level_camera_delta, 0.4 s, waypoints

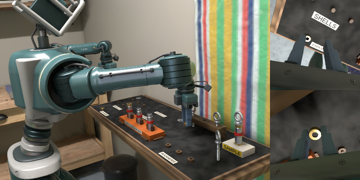R 172 409 1006, 0 100 -1, 23 -1 -97, 22. L -169 340 1450, 0 100 0, 68 0 -73, 35. Base. Camera 484, -2 25 97, 100 8 0

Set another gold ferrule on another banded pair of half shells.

R372445579501500500497 L500500500 B500500500
